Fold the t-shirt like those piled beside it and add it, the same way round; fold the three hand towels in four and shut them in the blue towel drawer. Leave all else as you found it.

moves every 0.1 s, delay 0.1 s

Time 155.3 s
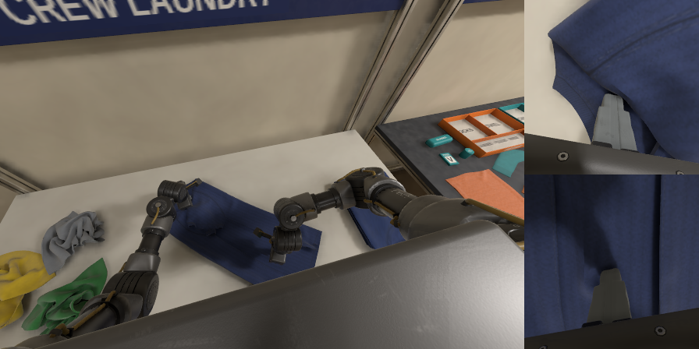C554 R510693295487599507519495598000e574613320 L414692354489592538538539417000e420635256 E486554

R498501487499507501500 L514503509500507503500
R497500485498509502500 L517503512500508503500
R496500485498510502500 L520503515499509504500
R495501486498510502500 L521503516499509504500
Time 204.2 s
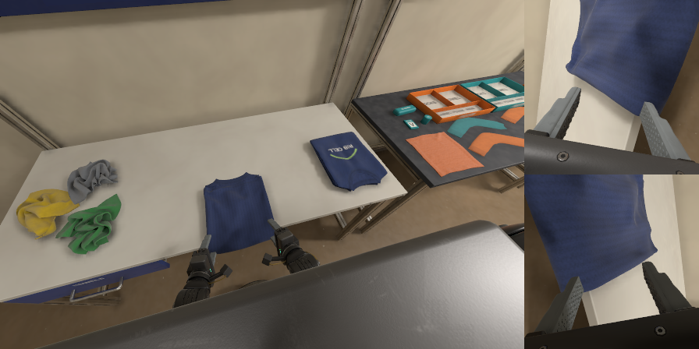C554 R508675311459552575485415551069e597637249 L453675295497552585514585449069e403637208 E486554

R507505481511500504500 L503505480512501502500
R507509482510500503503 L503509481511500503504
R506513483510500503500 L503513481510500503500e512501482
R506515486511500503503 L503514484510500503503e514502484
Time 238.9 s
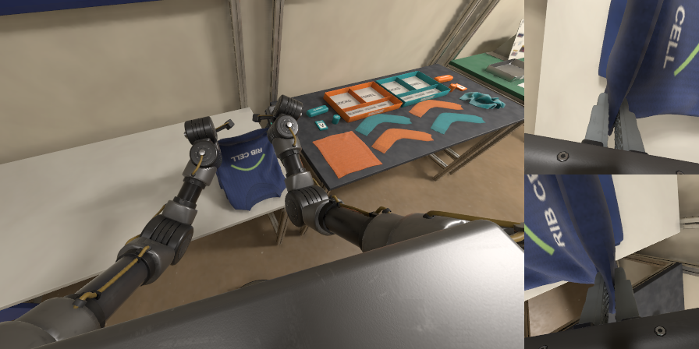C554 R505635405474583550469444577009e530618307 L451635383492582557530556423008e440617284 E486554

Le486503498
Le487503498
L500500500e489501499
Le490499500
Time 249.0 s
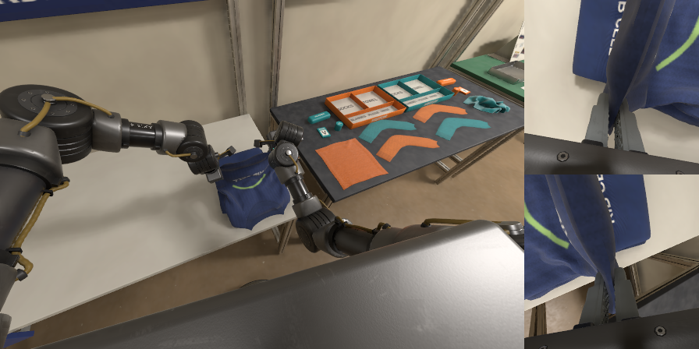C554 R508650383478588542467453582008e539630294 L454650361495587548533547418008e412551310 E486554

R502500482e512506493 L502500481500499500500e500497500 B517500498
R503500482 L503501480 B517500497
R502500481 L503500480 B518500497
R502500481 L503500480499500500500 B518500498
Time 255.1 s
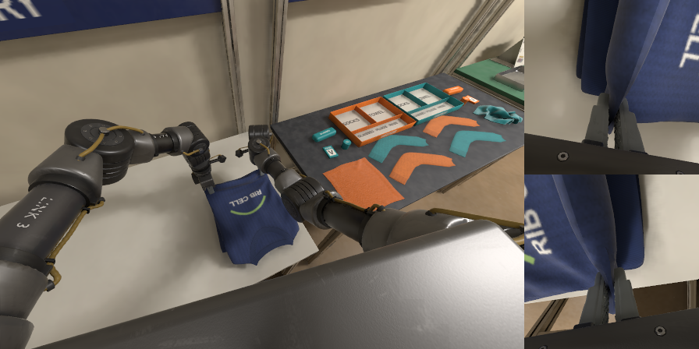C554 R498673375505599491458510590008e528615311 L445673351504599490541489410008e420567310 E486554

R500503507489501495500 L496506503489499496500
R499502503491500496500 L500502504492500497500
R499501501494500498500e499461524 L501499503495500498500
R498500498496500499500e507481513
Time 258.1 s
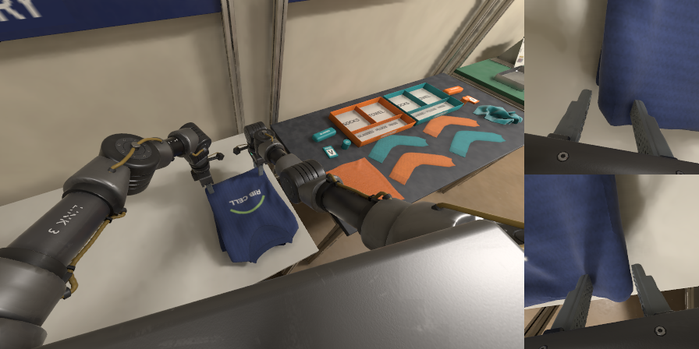C554 R494677383503600493459508591046e527605319 L441677358503600494542493409046e429575309 E486554

R494500513507500503500 L494499513507500503500
R494499512507500503500 L494499512507500503500
R495499511507500503500 L495499511507500503500
R496499508507500503500 L496500508507500503500
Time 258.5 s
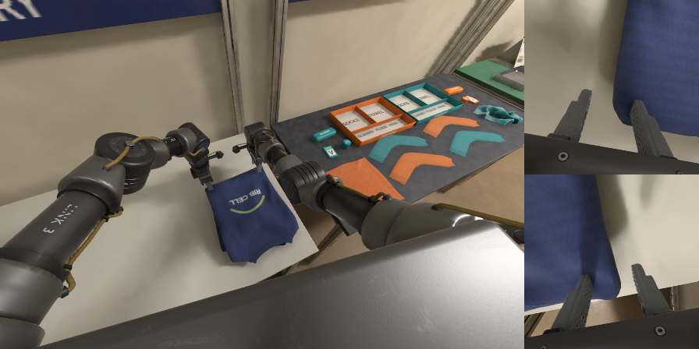C554 R492678388499600502458498591046e527606319 L439677363499600503542503409046e427575309 E486554

R498500506507500503500 L498499506507500503500
R499497503506500503500 L499496503506500503500
R499493502506500503500 L499492502506500503500
R499489501506500503500 L499488501506500502500
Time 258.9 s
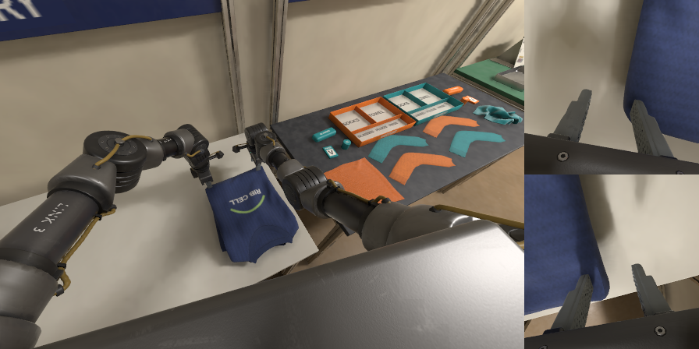C554 R491677390495599511459488590046e529610316 L438677366495599512541513410046e423573309 E486554

R500485500506500502500 L500485500506500502500
R500481500505500502500 L500481500506500502500
R500479499505500502500 L501479499505500503500
R501477499505500503500 L500476499505500503500
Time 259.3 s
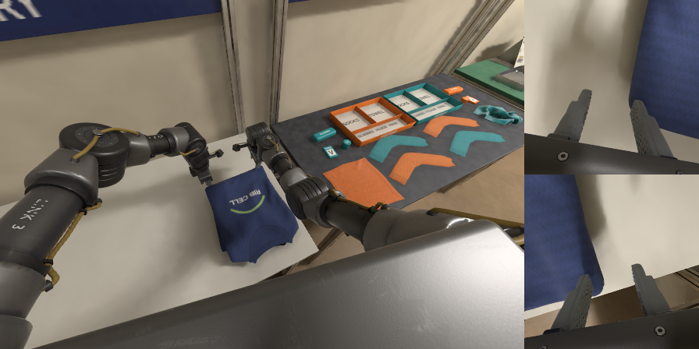C554 R491671390492598518459480589046e531615311 L438671366492598520541521411046e417568310 E486554

R501477498506500503500 L501477498505500503500
R501484499 L501484499
hold
L499499500
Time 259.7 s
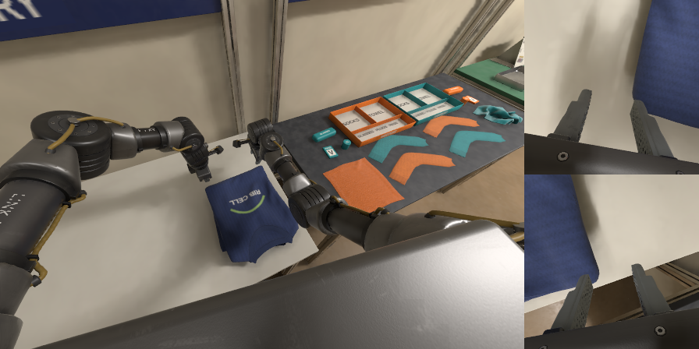C554 R491663390488596525460472587046e533619308 L438663365488596526540529413046e412562310 E486554

hold
L500500500
hold
hold
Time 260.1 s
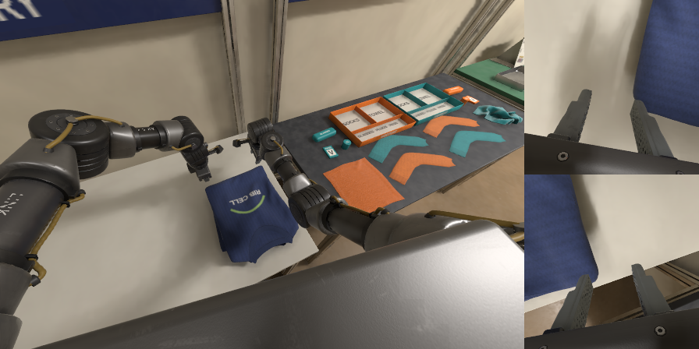C554 R491663390489596525460473588046e533619308 L438663365488596526540528413046e413561310 E486554

R500499499
hold
hold
hold
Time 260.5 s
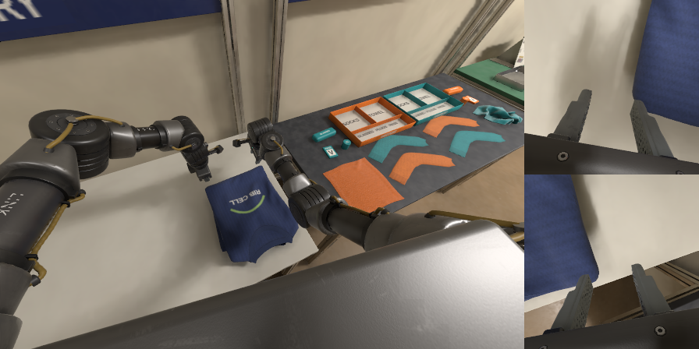C554 R491663390488596525460472587046e533619308 L438663365488596526540528413046e413561310 E486554

hold
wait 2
Re506499505
hold
Re509496509
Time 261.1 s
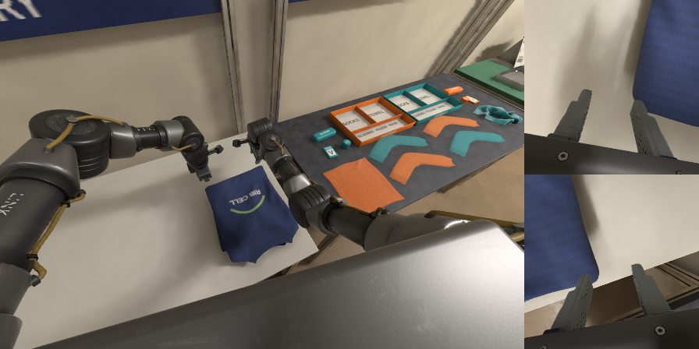C554 R491663390488596525460472587046e534619308 L438663365488596526540528413046e413561310 E486554

Re508494510
Re508492512
Re507492512
Re507490514
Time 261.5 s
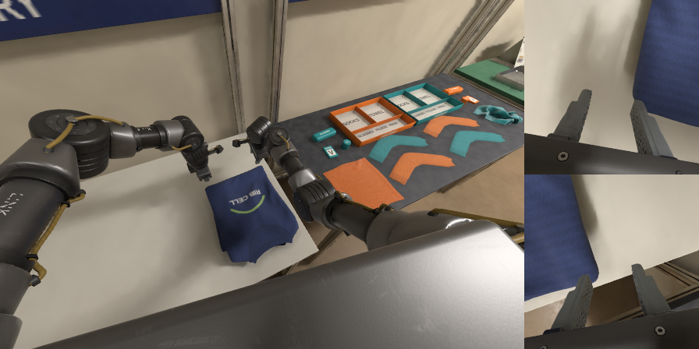C554 R491663390489596525460472587046e537617312 L438663365488596526540528413046e412561310 E486554

Re507488515
Re508487516
Re508485517
Re508484517
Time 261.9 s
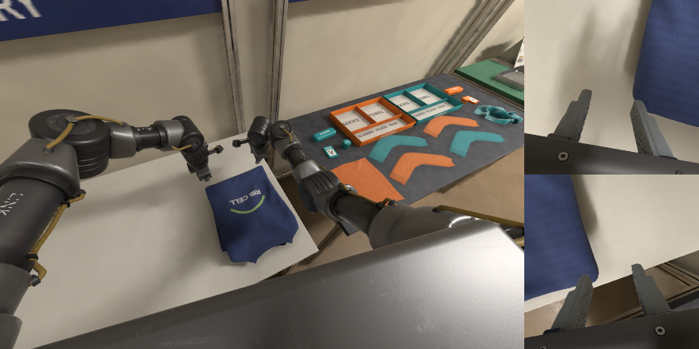C554 R491663390489596526460472587046e540613317 L438663365488596526540528413046e413561310 E486554

R500499500e508482518
R499499500e508481518
Re508480517
Re507479517
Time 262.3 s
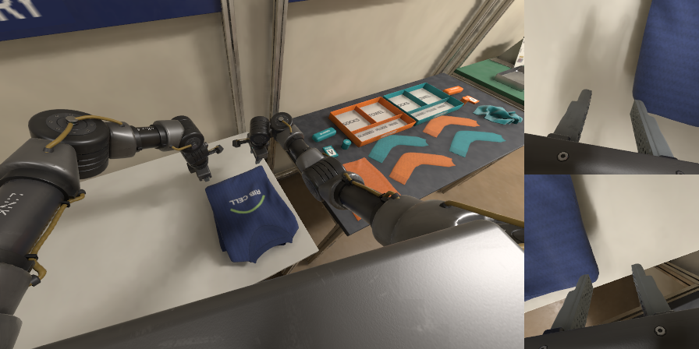C554 R491663390489596526460472587046e544607324 L438663365488596526540528413046e413561310 E486554

Re507479516
Re506480515
Re506479514
Re505479513
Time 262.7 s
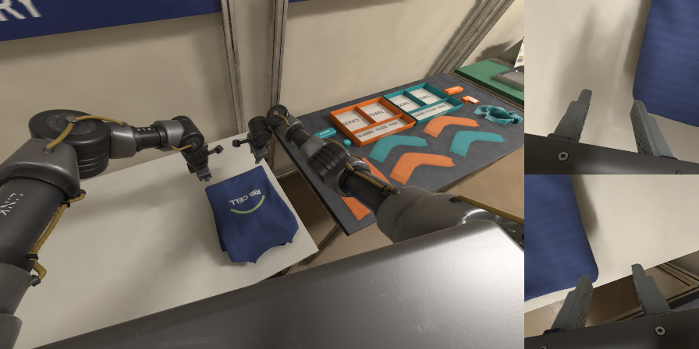C554 R491663390489596525460472587046e546599330 L438663365488596526540528413046e413561310 E486554

Re503478513
Re503479512
Re502479511
Re502480509
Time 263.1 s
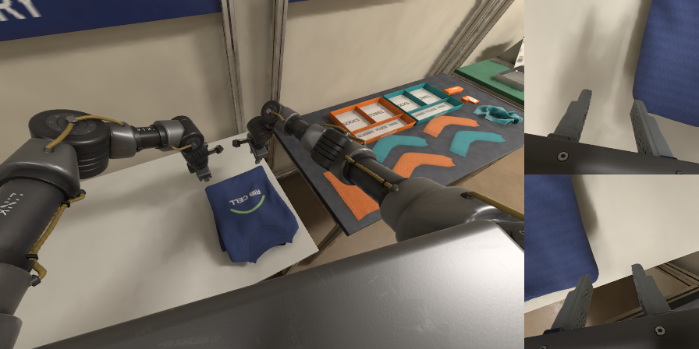C554 R491663390489596525460472587046e548591335 L438663365488596526540528413046e413561310 E486554

R503499498 L498499498501500500500
R508499495501500500500e513496504 L495499494
R516497491502500501500 L489497487502500501500
R524495486503499502500 L483496479503500502500
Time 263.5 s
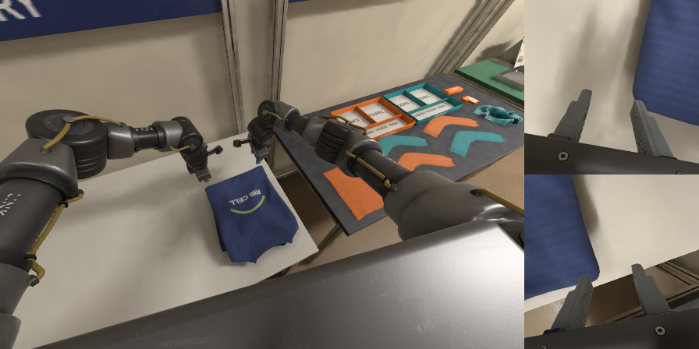C554 R492663389489596526460472587046e550586337 L438662365488596527540529413046e411561309 E486554

R535494480504500502500 L476494471505500502500
R543493476506500503500 L470493465506500502500
R546492474507500503500 L467491461506500503500
R547492472506500503500 L466492460506500503500e460489481
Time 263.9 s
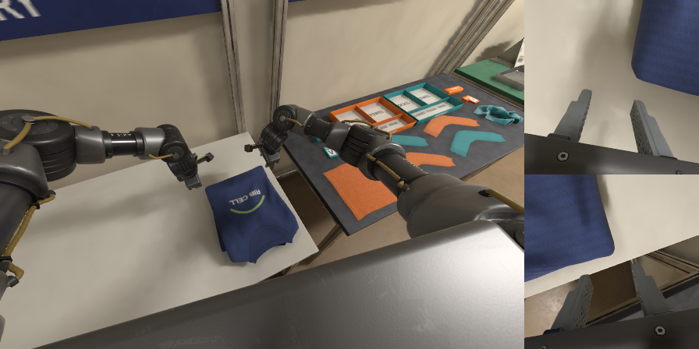C554 R504660382486594531461466586046e570590336 L429660354486594532539535415046e397558305 E486554

R548491472506500503500 L466492460507500503500
R549492473506500503500 L466492460507500503500
R549492473507500503500 L466492460506500503500e457505469
R548491473506500503500 L466492460506500503500
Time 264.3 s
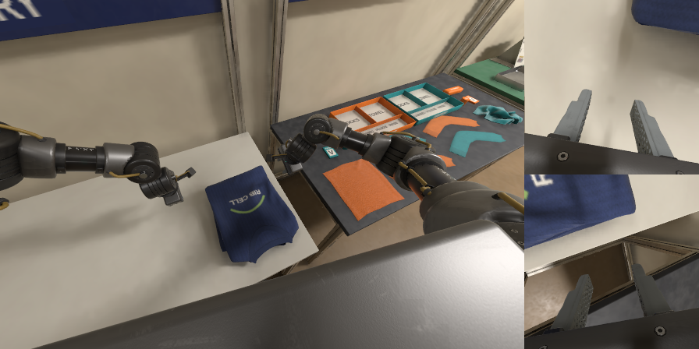C554 R523657372482590539463457582046e594593328 L416657339482590541537545419046e382555297 E486554

R547491472506499503500e559496463 L466493460506500503500
R547491473506499503500 L466492460506500503500e461508459
R543493475506500503500 L470493464506500503500e463511457
R538493479506500502500 L473494469505499503500e467510459
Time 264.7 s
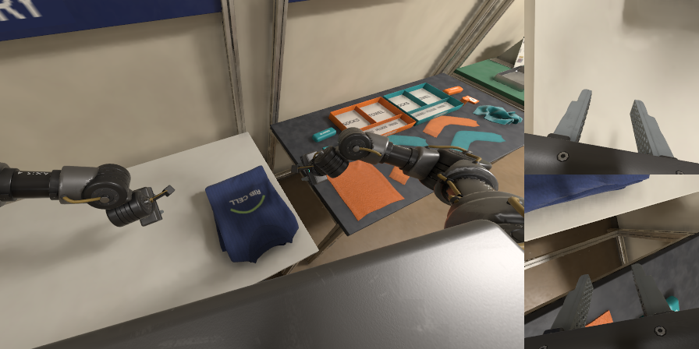C554 R541654362478586547464448578046e618591315 L403654324479585548535552423046e366557283 E486554

R528495484504500502500 L480495477504500502500e477503468
R518496491 L487497485502500501500e485502478
R509499496501500501500 L493499493501500501500e492502489
Le497502496
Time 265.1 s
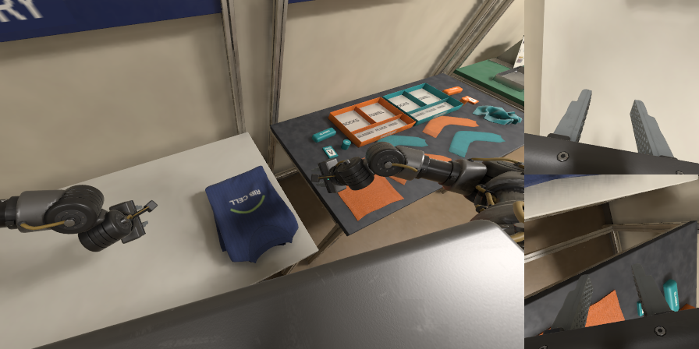C554 R553652355476582552466443575046e632586304 L395652314476582553534558426046e356560270 E486554

hold
hold
hold
hold
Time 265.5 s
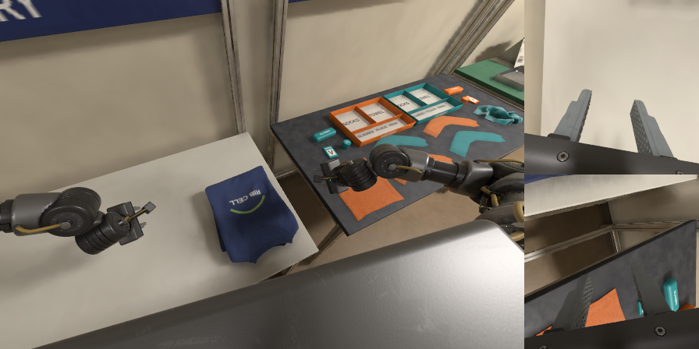C554 R554652355476582552466443574046e633585302 L394652313476581553534558426046e355560268 E486554

hold
R500501500
L499501501
hold
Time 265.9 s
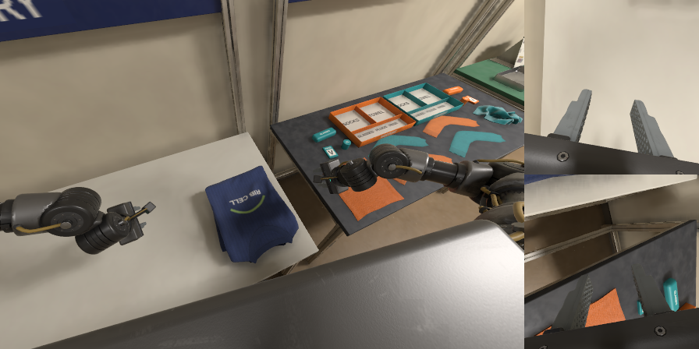C554 R554652355476582552466443574046e633585302 L394652313476581553534558426046e355560268 E486554

hold
L500500499
hold
hold
B500500504
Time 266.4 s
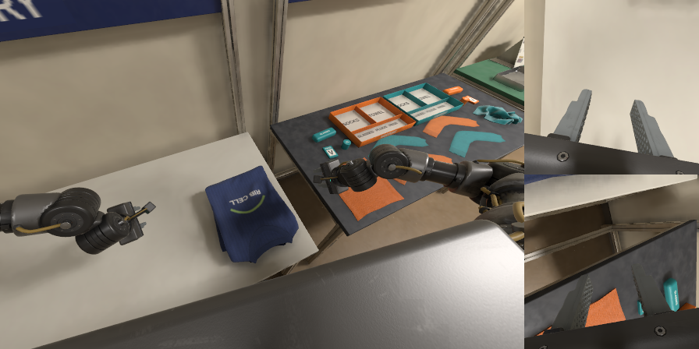C554 R554652355476582552466443575046e633585302 L394652313476581553534558426046e355561268 E486554

B501500511
B502500518
B502500525
L499500500 B503500532
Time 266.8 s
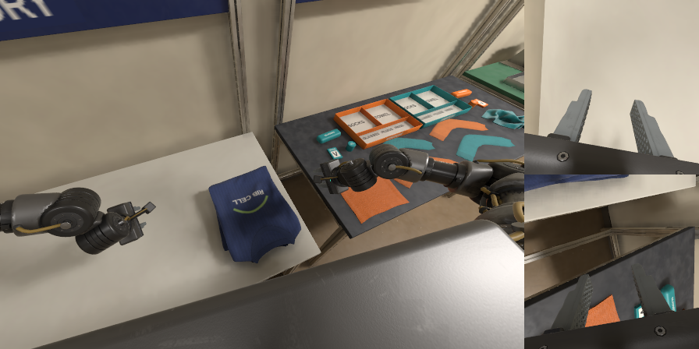C554 R554652355476582552466443574046e633585301 L394652313476581553534558426046e355561269 E486554

R499500500 L499500499 B503500539
R499500500 B504500544
B504500550
B505500555
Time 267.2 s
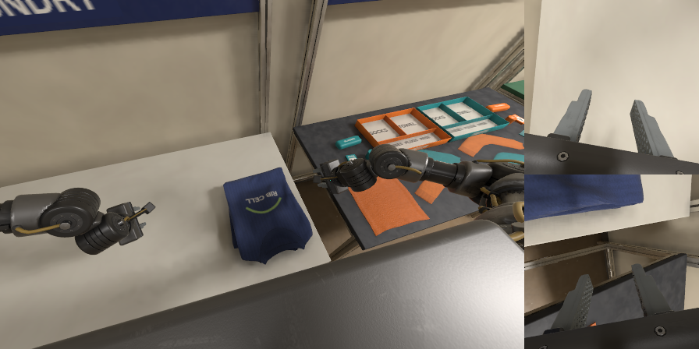C554 R553652355476582552466443574046e634585299 L394652313476581553534558426046e356561270 E486554

R499500500 B505500560
L499500499 B506500565
R499499500 B506500570
R499499500 B506500575
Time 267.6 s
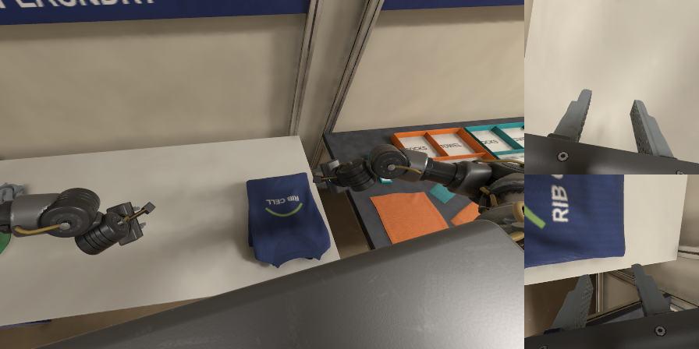C554 R553652355476582552466443575046e634585298 L394652313476581553534558426046e356561271 E486554

B506501577
B507501581
B508501583
B508501585
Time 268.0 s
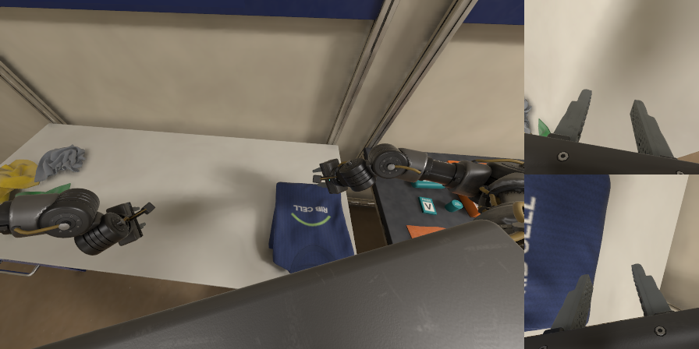C554 R553652355476582552466443574046e635586298 L394652313476581553534558426046e357561271 E486554

B507501587
R499500500 B507501588
B508501588
B508501587
